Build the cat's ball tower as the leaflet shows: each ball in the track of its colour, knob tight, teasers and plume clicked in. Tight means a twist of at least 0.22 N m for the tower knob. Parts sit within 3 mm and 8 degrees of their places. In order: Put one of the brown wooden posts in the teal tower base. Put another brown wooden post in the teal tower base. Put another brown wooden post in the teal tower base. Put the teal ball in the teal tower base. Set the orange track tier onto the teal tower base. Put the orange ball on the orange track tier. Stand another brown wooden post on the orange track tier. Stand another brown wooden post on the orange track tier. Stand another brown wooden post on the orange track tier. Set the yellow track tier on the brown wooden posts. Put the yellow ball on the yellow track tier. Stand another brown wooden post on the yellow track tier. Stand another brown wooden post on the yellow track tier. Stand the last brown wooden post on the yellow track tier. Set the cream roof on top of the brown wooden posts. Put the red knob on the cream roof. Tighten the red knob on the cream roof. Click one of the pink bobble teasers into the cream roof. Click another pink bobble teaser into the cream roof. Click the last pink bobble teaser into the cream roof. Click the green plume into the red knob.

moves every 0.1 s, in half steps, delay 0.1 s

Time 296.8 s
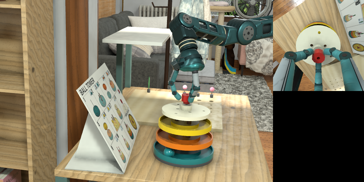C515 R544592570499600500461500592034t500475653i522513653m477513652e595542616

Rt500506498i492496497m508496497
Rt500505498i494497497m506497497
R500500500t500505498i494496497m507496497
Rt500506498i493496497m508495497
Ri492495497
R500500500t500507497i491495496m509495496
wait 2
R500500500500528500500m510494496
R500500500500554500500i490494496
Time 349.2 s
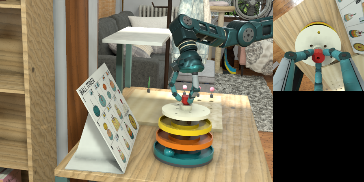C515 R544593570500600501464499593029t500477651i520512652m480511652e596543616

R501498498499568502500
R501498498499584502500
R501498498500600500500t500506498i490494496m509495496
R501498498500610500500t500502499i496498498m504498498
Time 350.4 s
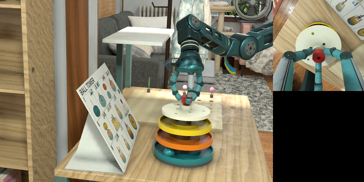C515 R544593570500600501489499599034t500474652i522513652m479512652e599555617

R500498500498448499500
Rt500504499i492495497m507496497
R499498497500506500500
R501498498500540500500t500505498i492495496
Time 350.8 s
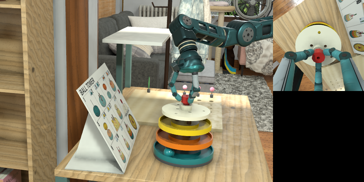C515 R544593570500600500462500592030t500477651i521512652m480511651e595543616

R501500498500564500500i491494496m510495496
R500500500499580502500t500507497i489494495m511494495
R501500498499594502500i489493495m512493495
R501500498500606500500t500504498i494496497m507496497
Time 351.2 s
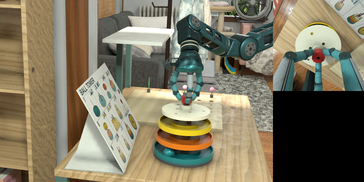C515 R544593570500600500507500600030t500477651i520512652m480511652e599556617

R501500498500612500500t500501500i499500500m501500500
R499498497499574502500t500499500i501501500m499501500
R498500499501492503500t500498500i501501500m498501500
R500500500502422501500t500498500i502501500m498501500
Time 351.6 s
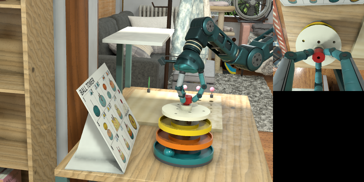C515 R544593570500600500561500579033t500476652i522513652m479512652e605566615

R499500502500392500500t500497500m498501500
R497500501500396500500t500503501m502499500
R500500500500416500500t500502500i495497499m505497499
R500498500500430500500t500507498i490494496m510494496
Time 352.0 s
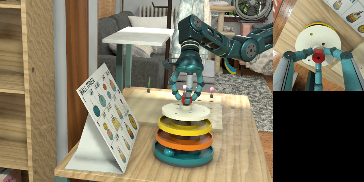C515 R544593570499600501495499600035t500475652i523513652m478513652e600557617

R499498502498438499500t500508496i486492494m514492494
R500498500498460499500t500504498i492495497m508495497
R498498499500488500500i493496497m507496497
R501498498500524500500t500504498i493496497
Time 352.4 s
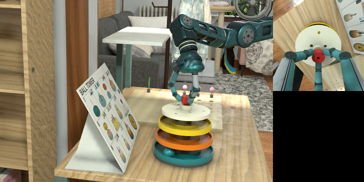C515 R544593570499600500461500592030t500476651i521512651m480511652e596544616

R501498498500552500500t500506497i491495496m509495495
R501500498500568500500t500508497i489494495m511493494
R500500500500584500500t500507497
R500498500499600502500t500506498i491495496m509494496
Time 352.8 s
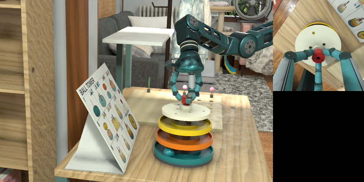C515 R544593570500600501497499600029t500477651i520512651m480511651e598554617

R501498498499610502500t500502499i496498498m504498498
R501498498499606502500t500499500i501500500m499500500
R499498497500542500500t500499500i501501500m499501500
R498500499502458501500t500498500i502501500m499501500
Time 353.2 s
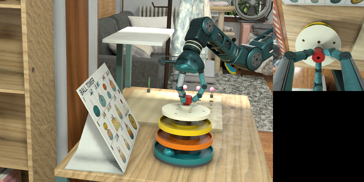C515 R544593570500600500563500578032t500475651i521512651m479512652e604565615

R499500502502404501500m499501500
R499500502500390500500t500499502i502501501m499501501
R500500500498404499500t500502501
R500500500498422499500t500503501
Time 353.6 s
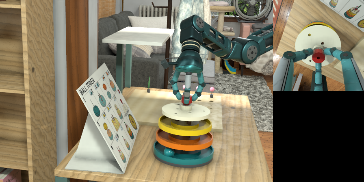C515 R544593570499600501505499600036t500474652i523513652m478513652e600559617

R500500500500432500500t500502499i496498499m504498499
R500498500500446500500t500505498i491495497m510494497
R500498500500470500500t500509496i486492494m515492494
Ri488493495m513493494
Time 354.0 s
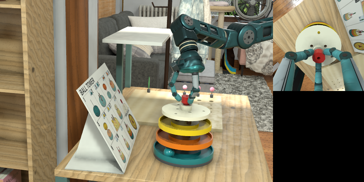C515 R544593570499600500462499593031t500477652i521512652m480512652e596545616

hold
R500498500t500509497i487493495m513493494
hold
hold
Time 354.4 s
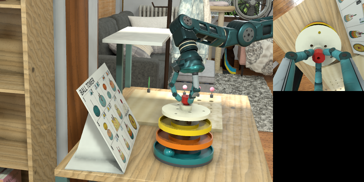C515 R544593570499600500461499592029t500478652i521512652m480512652e596543616

R500502500500502500500t500511495i485491492m515491492
R500504500500510500500t500518491i476486486m524486486
R500504500500534500500t500521489i473484483m527484482
R500504500500560500500
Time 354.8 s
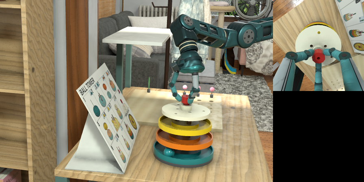C515 R544593570499600500466499594028t500478651i520512651m480511652e596545616

R500504500500576500500
R500504500500582500500m527484483
R500504500500584500500
R500504500500584500500
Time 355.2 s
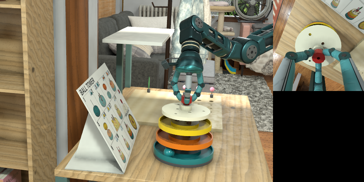C515 R544593570499600500517500598028t500478651i520511651m481511651e600559617

R500504500500584500500
R500502500500580500500
R500502500500554500500
R500502500500524500500
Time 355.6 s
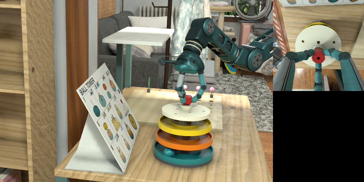C515 R544593570500600500566500575028t500478651i520511651m481511651e605566615

hold
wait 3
R500500500t500512494i485491492m515490492
Rt500501500i498499500m502499500
Rt500499500i501500500m499500500
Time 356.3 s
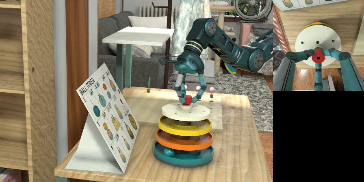C515 R544593570500600500569500572028t500478651i520511651m481511652e606566614

Rt500499500i501501500m499501500
R498500499t500499499i501501499m498501499
Rt500498500i502501500m498501500
R500498500t500498500
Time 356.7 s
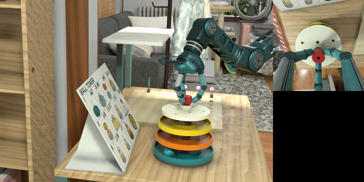C515 R544593570500600500570500571033t500475651i522513651m478513652e606566614

R500492500t500497500i503501500m498501500
R500482500i502501500m498501500
R500470500t500497500i502501500m497502500
R500462504500502500500t500498501
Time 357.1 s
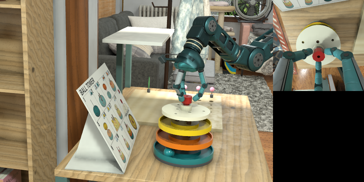C515 R544591570500600500570500571039t500472651i524514652m476514652e605566614

R498468529500504500500t500498501i501501501
R498482558500506500500
R499496586501510498500
R500506602500514496500
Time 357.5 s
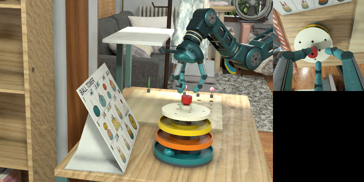C515 R544586577499600500572500569043t500470652i526515652m474515652e604565616

R502516610500514496500
R505522609500514496500
R508528608503516495500
R509530607503516495500
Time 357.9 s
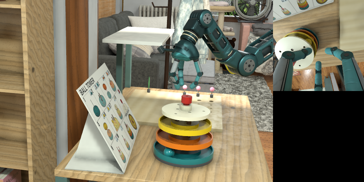C515 R544589600502600500579499561043t500470652i526515653m474515652e603574627

R511532608502516496500
R511534608502516496500
R511534608502518496500
R511534608502518496500i499500500
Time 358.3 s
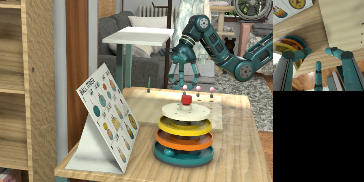C515 R546596622504600500586496551043t500470652i526515653m474515652e605582640

R511532608502518496500t500501500
R513532607502518496500m501500501
R513530607501518498500t500503499i496497498m503498499
R512528609501518498500t500501500i499500500m501499500
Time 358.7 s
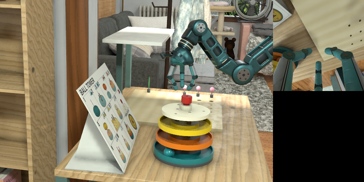C515 R549603644506600500592494539042t500471652i525515653m474515652e609588652

R512526609501518498500
R514526610503518499500
R514524610503518499500
R514522610503520499500
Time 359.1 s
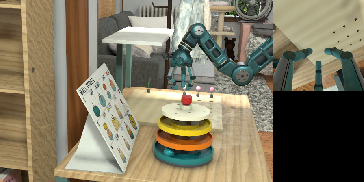C515 R551608667507600500596493527040t500472652i524514652m476514652e613592663

R517522609502520501500t500504499i495497498m504498499
R519522610502518501500t500501500i499500500m501499500
R519520610504518502500t500503499i496498499m503498499
R519518610504520502500t500500501i501501501m500500501
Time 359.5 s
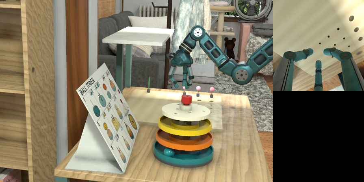C515 R555613689507600499599493514035t500474652i522513652m477513652e617593673

R519518608504520502500
R521520609502520501500
R521520609504520502500
R521520609504520502500
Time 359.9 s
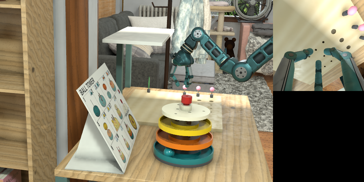C515 R559617712506600500600494499036t500474653i523513652m477513653e621593683

R524520608504520505500
R525522606504520505500
R523522596504520505500
R518524585503518504500
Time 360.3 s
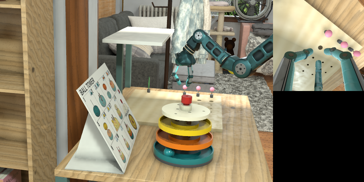C515 R563621734504600501599496485036t500474653i523513652m477513653e624591692

R514530567503516504500
R509534550500514504500
R505534530500510504500
R499530515498506504500
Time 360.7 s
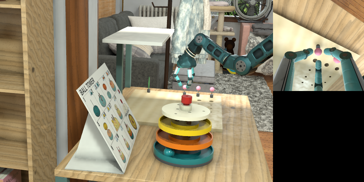C515 R566627747501600501597499474036t500474653i523513652m477513653e627589697

R498518504
R499506502
hold
hold
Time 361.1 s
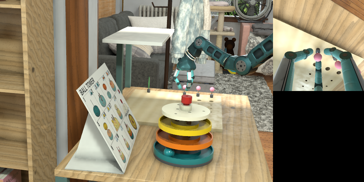C515 R565631748500600500596500472036t500474653i523513652m477513653e627589698

hold
hold
hold
R498502499
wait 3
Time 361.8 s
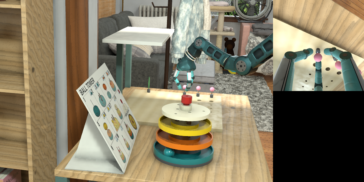C515 R565631748500600500596500472036t500474653i523513652m477513653e628589698

R499510497
R499522497
R499528497
R498524499t500504500i498499500m503498500
R500520500t500506500i496498500m505497500
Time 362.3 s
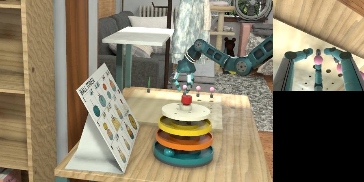C515 R565635748500600500596500472036t500474653i523513652m477513653e628590697

R501514498t500506500
Rt500506500i496497500m505497500
R500502500t500506500i496497500m505497500
Rt500506500i496497500m505497500
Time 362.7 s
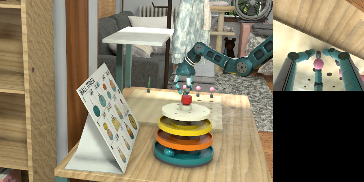C515 R565638748500600500596500472025t500481653i519511652m482510653e628590697

Rt500506500i495497500m505497500
Rt500506500i495497500m505497500
Rt500501500i495497500m503498500
Rt500503498i499499499m503498498
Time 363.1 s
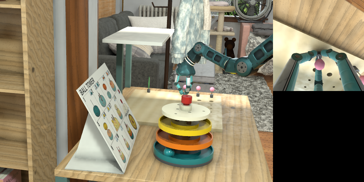C515 R565638748500600500596500472013t500487654i514508653m487508653e628590697

Rt500509495i492495495m510494494
Rt500515493i485492491m516491490
Rt500517491i481489488m520488487
hold
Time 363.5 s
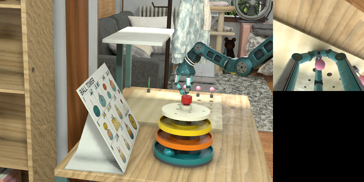C515 R565638748500600500596500472011t500488653i513508652m488507653e628590697

Rt500514493i484491491m517490490
Rt500511495i487493493m514492492
R501492498
R501482498
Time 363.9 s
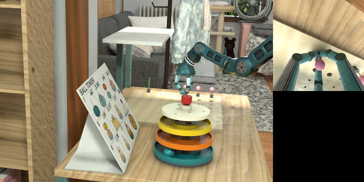C515 R565638748500600500596500472010t500488653i513507652m488507653e628590697

R500468500t500512494
R499458497
R492454477500494500500
R483458450499486497500
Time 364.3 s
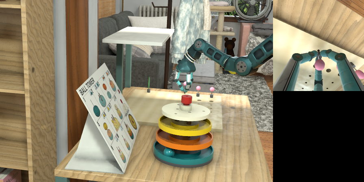C515 R565632748500600500596500472010t500488653i513507652m488507653e628590697

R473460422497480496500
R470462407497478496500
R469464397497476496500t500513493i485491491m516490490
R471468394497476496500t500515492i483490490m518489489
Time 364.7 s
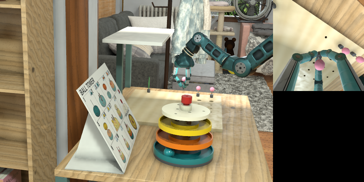C515 R561623734502600500599498484010t500488653i513507652m488507653e624591693

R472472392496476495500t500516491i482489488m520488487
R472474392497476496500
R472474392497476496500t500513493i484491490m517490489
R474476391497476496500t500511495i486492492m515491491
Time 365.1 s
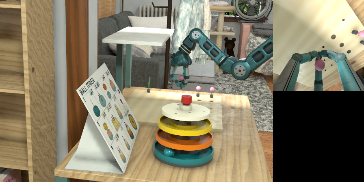C515 R555617711504600499600496502010t500489652i513507652m488507653e620592684

R475476389496476498500
R477476390498476499500t500507497
R477474390498476499500i486493492m518490490
R478476388498476499500i486493492
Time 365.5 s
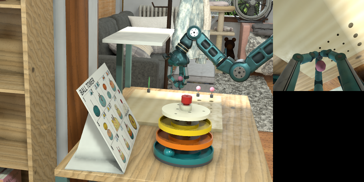C515 R550612689506600499598494519009t500491652i513507652m487508653e615591675

R480476389498476499500i486493492
R480476389497478501500i486494492
R482474389497478501500i486494492
R482476389497476501500i486494492m518490489
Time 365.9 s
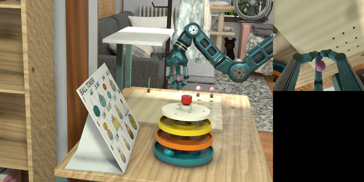C515 R546607666507600500593494535009t500491652i513507652m487508653e610589664

R484476390497476501500i485494492m518491489
R484474390499476502500i485494492m518491489
R487474389499476502500i485495492m518491489
R487474389499478502500i485495492m518491489
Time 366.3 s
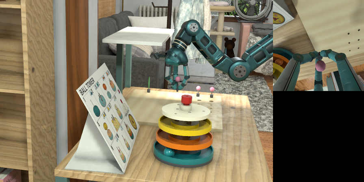C515 R543602643506600500586495551009t500491652i513507652m487508653e606585653

R488474387497478501500i485495492m519491489
R490476388498476504500i485495492m519491489
R491476389497476505500i485495492m519491489
R494478388497476505500i484496492m519491489
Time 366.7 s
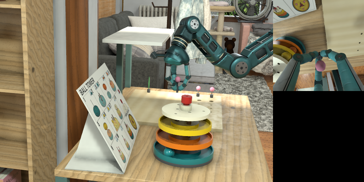C515 R540597619505600500576496564009t500491652i513507652m487508653e602579641

R495482391498476504500i484496492m519491489
R495488395498476504500t499506497i484496492m519491489
R495496411498480504500t499507496i483496491m520491488
R498504427500484504500t499509496i481495490m522490487
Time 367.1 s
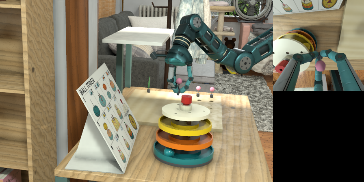C515 R539593597503600500564498576009t500491652i513507652m487508653e601571630

R499508447500488504500t499510495i479494489m524489486
R501510464499490502500t499510495i479494489m523490486
R500506482t499510495i479494489m523490487
Rt499509495i479494489m523490486
